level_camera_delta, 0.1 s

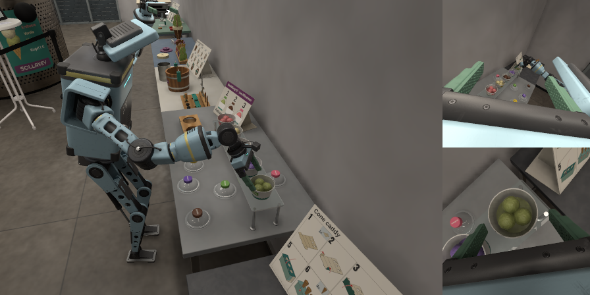R 128 710 806, 53 83 -17, -28 -1 -96, 110. L -293 263 1618, 61 8 -79, -78 -10 -62, 110. Base. Camera 915, 0 58 82, 100 0 0

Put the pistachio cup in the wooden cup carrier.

R511504504500500500500 L500500500 B500500500
